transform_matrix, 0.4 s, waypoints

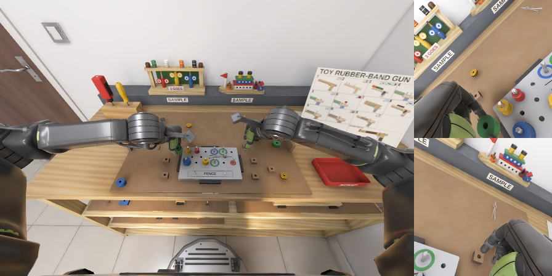R 470 -152 90, 4 14 -99, 98 -19 2, 26, tips 15 18 124, 15 75 125, 6 43 74, -10 40 66, -22 39 59. L 443 115 84, 2 1 -100, -99 16 -1, 15, tips 16 -26 124, 15 -67 125, 7 -45 63, -10 -43 56, -22 -42 51. Base. Head 0 46. Camera 103 0 493, 69 0 -72, 0 -100 0
right matrix: 0.184 0.982 0.043 0.470 0.972 -0.189 0.140 -0.152 0.145 0.016 -0.989 0.090; gripper: 0.026; thumb: 0.015 0.018 0.124; index: 0.015 0.075 0.125; middle: 0.006 0.043 0.074; ring: -0.010 0.040 0.066; little: -0.022 0.039 0.059
left matrix: -0.158 -0.987 0.017 0.443 -0.987 0.159 0.012 0.115 -0.014 -0.015 -1.000 0.084; gripper: 0.015; thumb: 0.016 -0.026 0.124; index: 0.015 -0.067 0.125; middle: 0.007 -0.045 0.063; ring: -0.010 -0.043 0.056; little: -0.022 -0.042 0.051
base: 0.000 0.000 0.000
head: 0.002 0.802

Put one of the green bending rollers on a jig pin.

right matrix: 0.185 0.982 0.042 0.501 0.973 -0.189 0.132 -0.248 0.138 0.016 -0.990 0.089; gripper: 0.027; ring: -0.010 0.040 0.065; little: -0.021 0.039 0.059
left matrix: -0.285 -0.958 0.033 0.426 -0.958 0.285 0.013 0.020 -0.021 -0.028 -0.999 0.086; gripper: 0.000; thumb: 0.017 -0.058 0.111; index: 0.021 -0.035 0.111
base: 0.000 0.001 0.000
